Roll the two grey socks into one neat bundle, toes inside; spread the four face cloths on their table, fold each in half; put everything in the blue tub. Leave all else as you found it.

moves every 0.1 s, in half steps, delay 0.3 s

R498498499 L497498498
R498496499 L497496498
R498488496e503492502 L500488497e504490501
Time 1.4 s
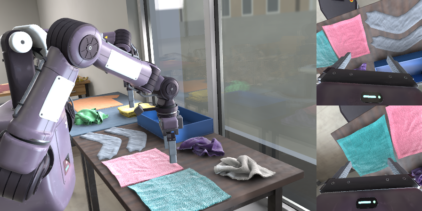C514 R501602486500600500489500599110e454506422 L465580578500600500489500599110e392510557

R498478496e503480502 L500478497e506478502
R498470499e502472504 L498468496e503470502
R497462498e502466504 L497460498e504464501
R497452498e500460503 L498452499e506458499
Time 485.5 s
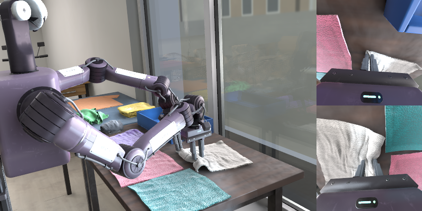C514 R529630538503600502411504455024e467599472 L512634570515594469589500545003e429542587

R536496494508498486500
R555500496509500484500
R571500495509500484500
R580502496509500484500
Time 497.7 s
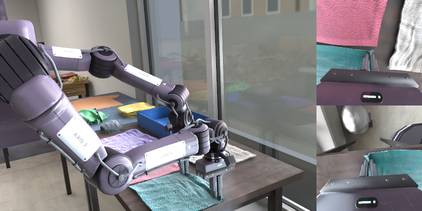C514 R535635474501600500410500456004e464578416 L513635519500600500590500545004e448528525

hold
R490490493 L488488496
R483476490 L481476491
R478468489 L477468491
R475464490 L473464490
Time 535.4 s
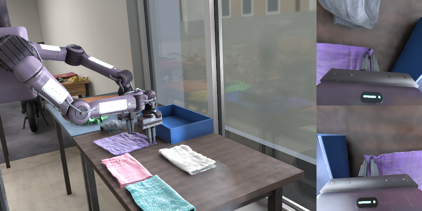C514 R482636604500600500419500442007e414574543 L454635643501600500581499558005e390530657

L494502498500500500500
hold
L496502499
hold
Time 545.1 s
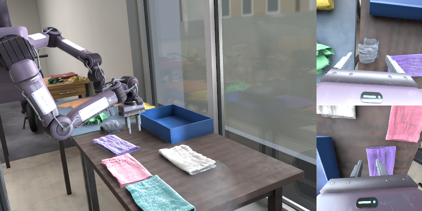C514 R464616592500600500419500442040e401585533 L427611662519598509545500411100e358506685

hold
hold
hold
hold
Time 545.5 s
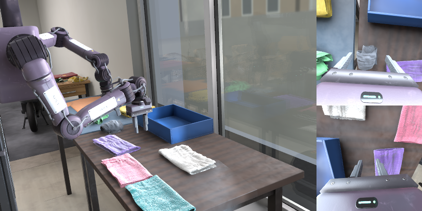C514 R471617594499600500419499442040e405585534 L433612664518598509545500411100e362506687

R506502499
hold
hold
hold
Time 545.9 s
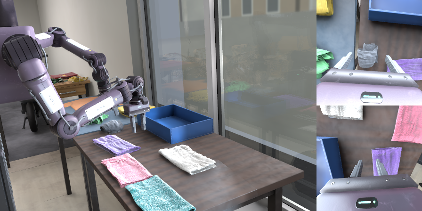C514 R469616594500600500419500442040e405585534 L431611664519598509545500411100e362506686

L493518500505500489500e488520506
L489538502511500478503e469542515
L487544501512500477500e463548513
L490542500512502477500e469544509
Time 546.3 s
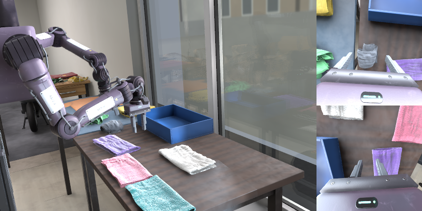C514 R469616594500600500419500442040e405585534 L431611664519598509545500411100e361506687

L497544500508500486500e486542505
L504546501
L510544503501500498500
L512542504
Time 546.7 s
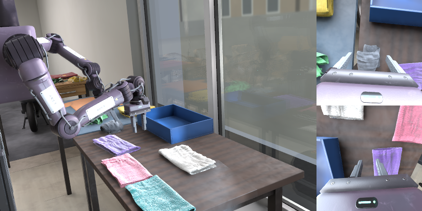C514 R469617594500600500419500442040e405585534 L430621665535592517545500411103e354515689

L509534501
L504522501
L501510498
hold
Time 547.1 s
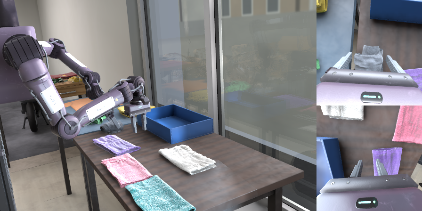C514 R470617594500600500419500442040e405585534 L431630665536591519545500411103e357521688

hold
L498498499500500500460
L500498500500500500460
L500498500500500500460
L500496497
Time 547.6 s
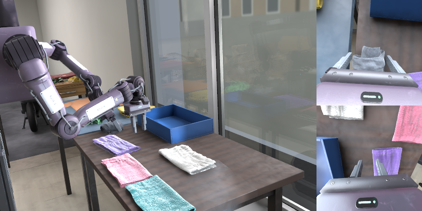C514 R469617594500600500419500442040e405585534 L432634666536591519545500411103e358523688

L500496497500500500460
L500498497500500500490
L498498499500500500490
L498498499500500500490
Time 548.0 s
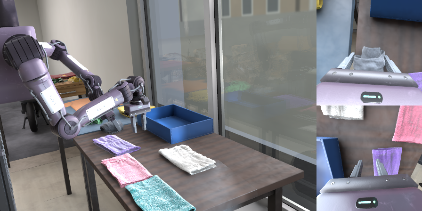C514 R469617594500600500419500442040e405585534 L432634666536591518545500411086e358523688

L498498499500500500490
L500500497501500498490
L500498497501500498490
L498498496502500501490
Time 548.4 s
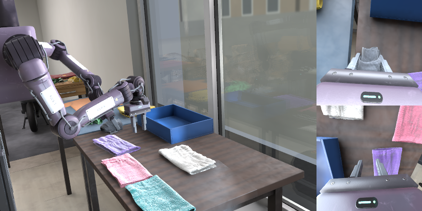C514 R469617594500600500419500442040e405585534 L432634666536591518545500411054e358523688

L498498499502500501490
L500500497500500500490
L500498497500500500490
L498498499500500500490
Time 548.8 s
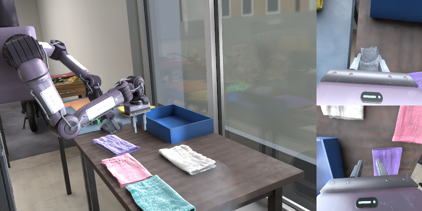C514 R469617594500600500419500442040e405585534 L432634666537591519545500411049e358523688

L498498499500500500490
L498500499500500500490
L500498497500500500490
L500498497500500500490
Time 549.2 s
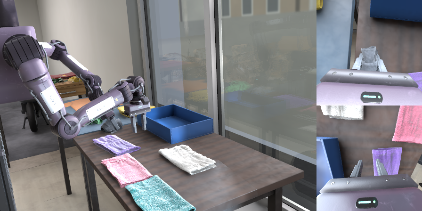C514 R469617594500600500419500442040e405585534 L433634666536591519545500411034e358523688

L500498497500500500490
L500500497500500500490
L500498497500500500490
L498498499500500500490
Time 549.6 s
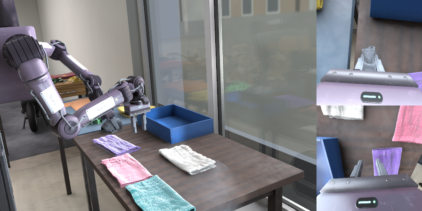C514 R469617594500600500419500442040e405585534 L432634666536591518545500411025e358523688

L498498499500500500490
L500500497500500500490
L500500497501500498490
L500498497501500498490
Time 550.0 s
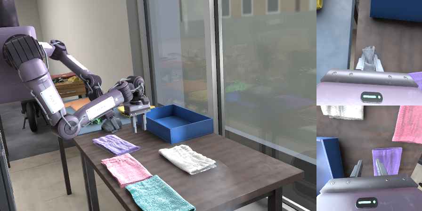C514 R469617594500600500419500442040e405585534 L432634666536591518545500411025e358523688

hold
L498498499500500500490
L498500499500500500490
L498500499500500500490
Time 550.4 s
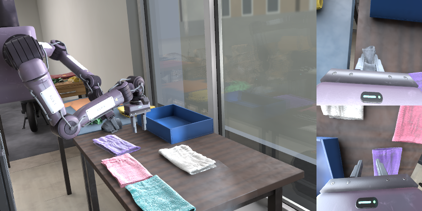C514 R469617594500600500419500442040e405585534 L433634666537591519545500411019e358523688

hold
L500498497500500500491
L500498497500500500491
L500498497500500500492
hold
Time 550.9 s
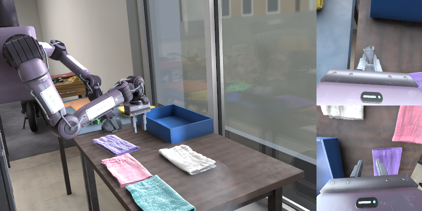C514 R469617594500600500419500442040e405585534 L432634666537591519545500411017e358523688

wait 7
L501500498
hold
hold
hold
hold
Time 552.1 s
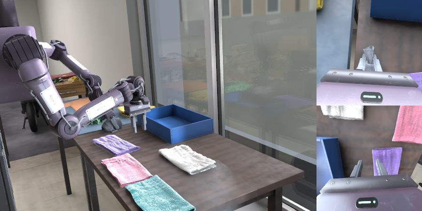C514 R469617594500600500419500442040e405585534 L433634666536591519545500411017e358523688

L498484499
L500468500
L501458498
L502456497
L503454500e498474503
L503454500e497476500
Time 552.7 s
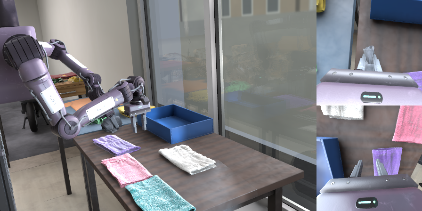C514 R469617594500600500419500442040e405585534 L433631667537591519545500411016e357522688

L506452499
L510450497
L518444496
L523444492
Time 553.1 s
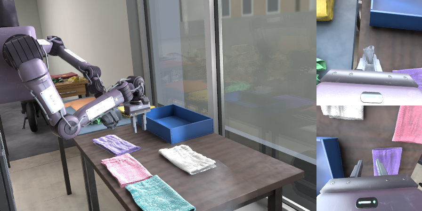C514 R469617594500600500419500442040e405585534 L433622667537591519545500411016e355517689

L529442491
L534440490
L537438490
L535438489e528472488
